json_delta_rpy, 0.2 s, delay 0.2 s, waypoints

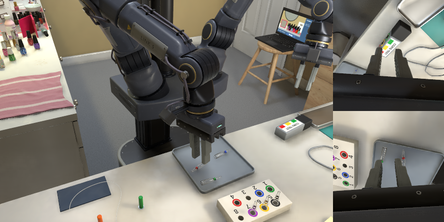R 544 -268 86, 14 2 -99, -98 -14 -14, 22. L 504 165 132, 16 -31 -94, 88 47 0, 22. Camera 911 -607 558, -69 45 -57, 54 84 1

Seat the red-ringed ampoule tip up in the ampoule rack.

{"right": {"position": {"x": -25.8, "y": 5.5, "z": -29.4}, "rotation": {"roll": 19.1, "pitch": 10.4, "yaw": 2.9}}, "left": {"position": {"x": 0.3, "y": 0.5, "z": 0.2}}}
